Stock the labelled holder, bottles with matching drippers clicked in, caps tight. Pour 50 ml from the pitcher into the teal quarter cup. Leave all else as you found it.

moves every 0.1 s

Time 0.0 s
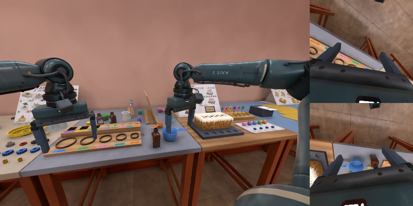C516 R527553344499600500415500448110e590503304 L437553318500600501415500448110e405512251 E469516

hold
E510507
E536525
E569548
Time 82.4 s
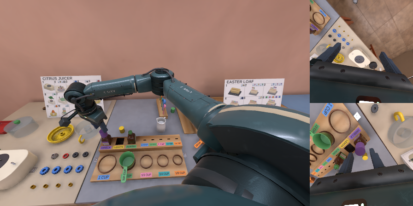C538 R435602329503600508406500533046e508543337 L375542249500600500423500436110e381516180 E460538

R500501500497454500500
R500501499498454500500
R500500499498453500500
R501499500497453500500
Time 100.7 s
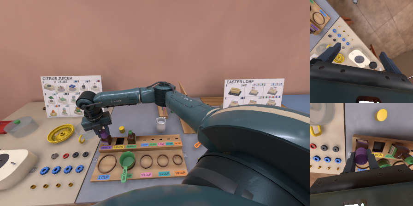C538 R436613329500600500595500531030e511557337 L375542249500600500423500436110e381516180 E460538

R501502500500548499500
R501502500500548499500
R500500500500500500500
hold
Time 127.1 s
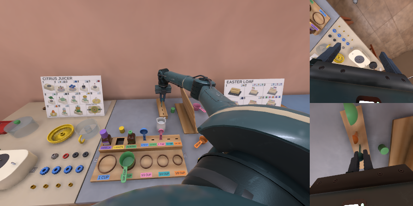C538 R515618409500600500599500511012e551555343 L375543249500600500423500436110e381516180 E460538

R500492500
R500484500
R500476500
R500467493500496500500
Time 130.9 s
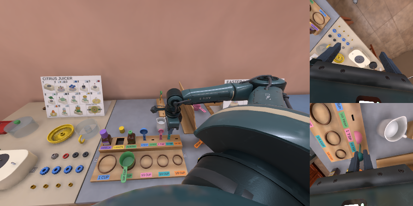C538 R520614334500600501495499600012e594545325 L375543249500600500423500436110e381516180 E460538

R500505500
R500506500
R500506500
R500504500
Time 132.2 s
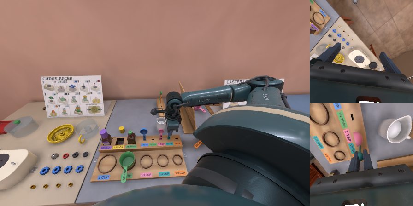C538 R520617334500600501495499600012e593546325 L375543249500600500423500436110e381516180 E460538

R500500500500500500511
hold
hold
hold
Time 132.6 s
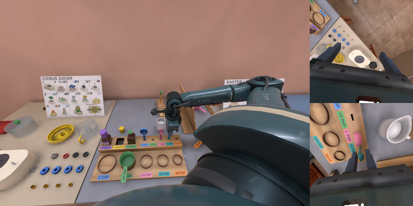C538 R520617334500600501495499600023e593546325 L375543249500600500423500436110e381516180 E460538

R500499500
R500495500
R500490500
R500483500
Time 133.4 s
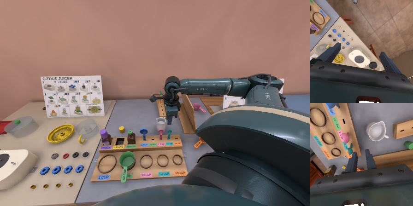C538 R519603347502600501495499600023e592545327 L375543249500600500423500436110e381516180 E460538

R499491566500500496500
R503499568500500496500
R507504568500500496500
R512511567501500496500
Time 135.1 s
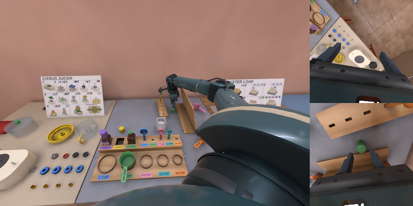C538 R536625402514599501495500600046e568556339 L375543249500600500423500436110e381516180 E460538

R501522500
R502526500
R502522500
R501515500
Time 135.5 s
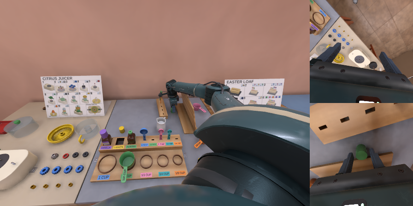C538 R536635402515599501494500600046e565560339 L375543249500600500423500436110e381516180 E460538

R500507500
hold
hold
hold
hold
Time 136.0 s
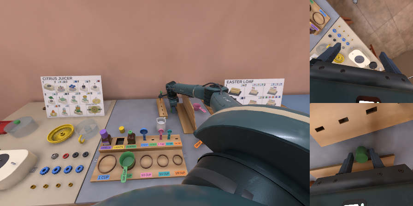C538 R536636402515599501494500600046e564560339 L375543249500600500423500436110e381516180 E460538

Re499492502
Re498487504
Re497485504
Re497486503
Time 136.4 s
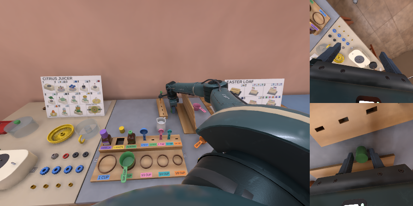C538 R536637402515599501494500600046e564556340 L375543249500600500423500436110e381516180 E460538

R500500500e496489504
Re496489503
Re494488504
R499500499e493487504
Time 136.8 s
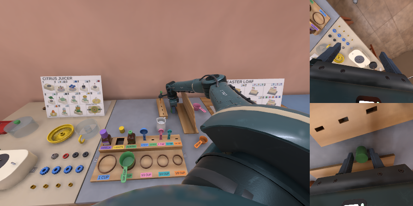C538 R536636402515599501494500600046e562551342 L375542249500600500423500436110e381516180 E460538

Re493487503
Re492489504
Re492489503
R500500500499500500500e491490502
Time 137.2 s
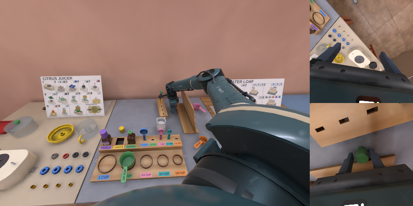C538 R536636402515599501494499600046e558546343 L375543249500600500423500436110e381516180 E460538

Re488489503
R501501500e489489502
Re492491501
hold
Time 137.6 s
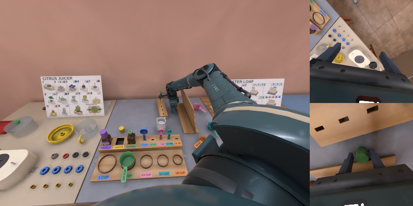C538 R536636402515599501494500600046e554542344 L375542249500600500423500436110e381516180 E460538

hold
R500500500
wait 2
R499500499500500500460
R499499499500500500460
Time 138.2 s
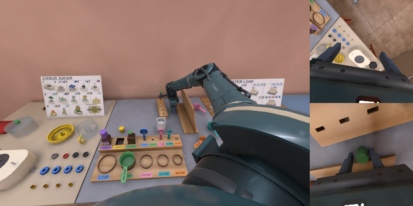C538 R536636402515599501494500600041e554542344 L375542249500600500423500436110e381516180 E460538

R499492500501500500460e507496499
R497483499500500500464e513494497
R488473494e514490497
R476466489e514489496
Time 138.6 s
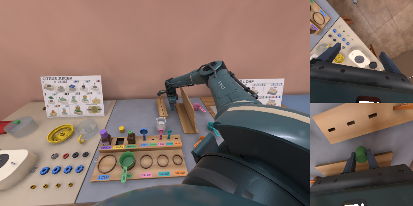C538 R533628400515599501494500600030e558539343 L375542249500600500423500436110e381516180 E460538

R462465480e511492497
R453468473500500500500e506496498
R450472467e498494500
R450477462
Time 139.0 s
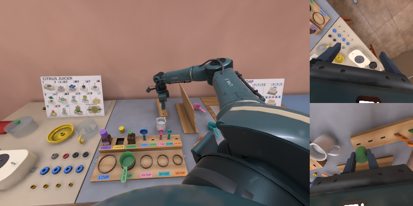C538 R513615388514599501494499600030e561536342 L375543249500600500423500436110e381516180 E460538

R451479458
R452481455500501501500
R455483452
R457484450
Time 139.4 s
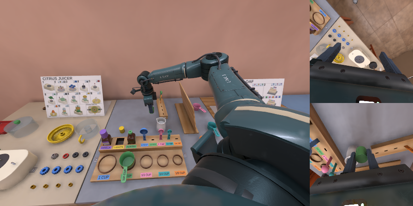C538 R493607368514599502495499600030e555532343 L375542249500600500423500436110e381516180 E460538

R460485448e477486501
R463485447
R467486446499500500500
R470488448
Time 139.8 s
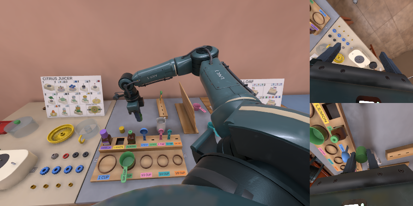C538 R478601346514599502495499600030e544527344 L375543249500600500423500436110e381516180 E460538

R477492454
R483496462
R490502475
R494506485
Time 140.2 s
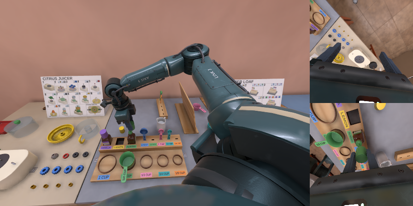C538 R472600332514599501495499600030e535525343 L375543249500600500423500436110e381516180 E460538

hold
R499502498
R500500500
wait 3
R499501501
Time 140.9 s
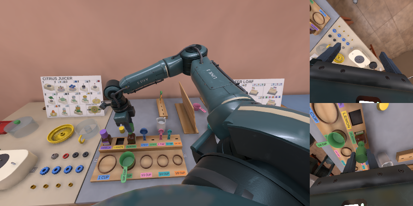C538 R471601331514599501495500600030e534526343 L375543249500600500423500436110e381516180 E460538

R498503501
R497504501
R496505501
R496505501
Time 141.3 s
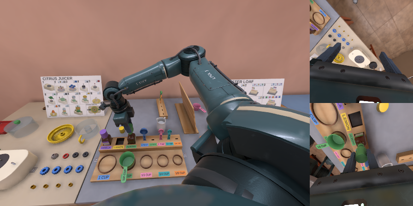C538 R470603331514599501495500600030e533526343 L375543249500600500423500436110e381516180 E460538

R497505501
R499505501e496499499
R500506500
R500505500
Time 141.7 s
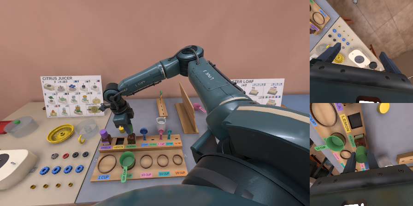C538 R469605331514599501495500600030e532526343 L375542249500600500423500436110e381516180 E460538

R500506500
R500506500
R500505500
R500504500
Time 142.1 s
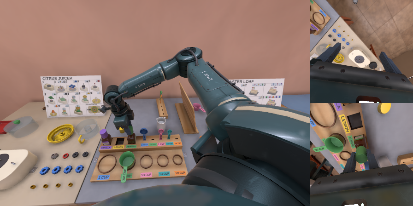C538 R469607331514599501495499600030e531528343 L375542249500600500423500436110e381516180 E460538

R500503500
R500500500
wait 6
R500501499
R500503499
R500504500
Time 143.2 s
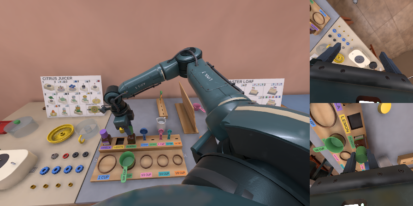C538 R469607331514599501495499600030e531528343 L375542249500600500423500436110e381516180 E460538

hold
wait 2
R501504499
hold
hold
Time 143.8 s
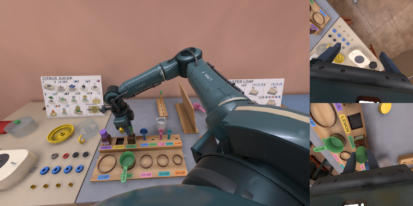C538 R469607331514599501495499600030e531528343 L375542249500600500423500436110e381516180 E460538

R499503500
R499504501
R500504501
R501503501
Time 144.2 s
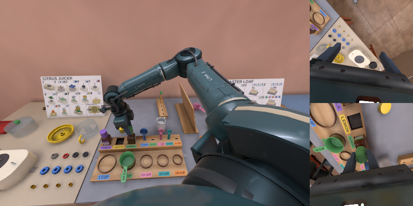C538 R469607332514599501495500600030e531528343 L375542249500600500423500436110e381516180 E460538

R501503501
R501504501
R502504501
hold
R502503500
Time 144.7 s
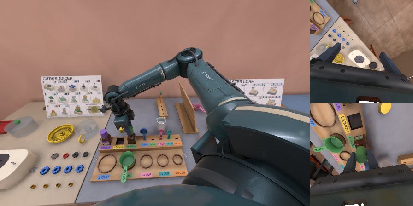C538 R469607332513599501495500600030e531528343 L375542249500600500423500436110e381516180 E460538

R503504499
hold
R501504499
R501504499
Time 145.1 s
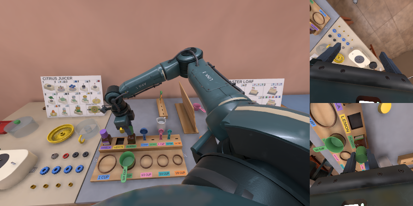C538 R469607331513599501495499600030e532528343 L375542249500600500423500436110e381516180 E460538

R501504499
R500504499
R499504500
R499504501
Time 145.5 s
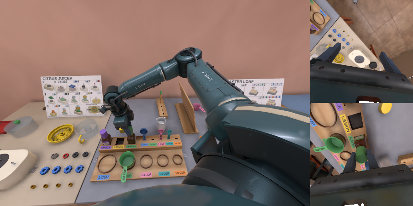C538 R469607331514599501495499600030e531528343 L375542249500600500423500436110e381516180 E460538

R499504502
R499504501
R499503500
R499504501
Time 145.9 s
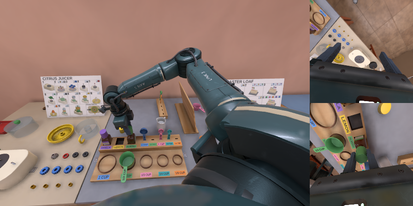C538 R469607331514599501495500600030e530528343 L375542249500600500423500436110e381516180 E460538

R500504502
hold
R501503502
R502503503
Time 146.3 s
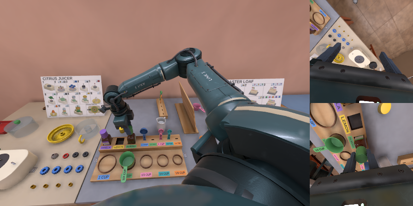C538 R469607332514599501495500600030e531528343 L375542249500600500423500436110e381516180 E460538

R502504503
hold
R502504503
R503504503
